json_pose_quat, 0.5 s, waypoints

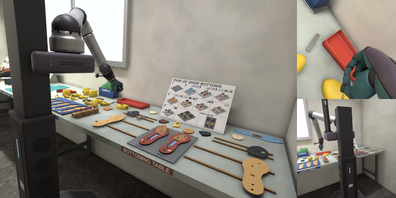R 536 198 97, 8 -19 -98, 96 27 3, 0, tips 17 40 106, 20 51 108, 7 44 73, -10 40 65, -21 39 58. Base. Camera -324 -771 378, 77 59 -23, 62 -78 7
{"arm": {"position": [0.536, 0.198, 0.097], "rotation": [0.092, 0.603, 0.791, -0.052], "gripper": 0.000, "thumb": [0.017, 0.040, 0.106], "index": [0.020, 0.051, 0.108], "middle": [0.007, 0.044, 0.073], "ring": [-0.010, 0.040, 0.065], "little": [-0.021, 0.039, 0.058]}, "base": [0.000, 0.000, 0.000]}

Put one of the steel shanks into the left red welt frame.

{"arm": {"position": [0.550, 0.223, 0.097], "rotation": [0.077, 0.460, 0.884, -0.044], "gripper": 0.010, "thumb": [0.017, 0.028, 0.106], "index": [0.017, 0.066, 0.108], "little": [-0.021, 0.039, 0.059]}}
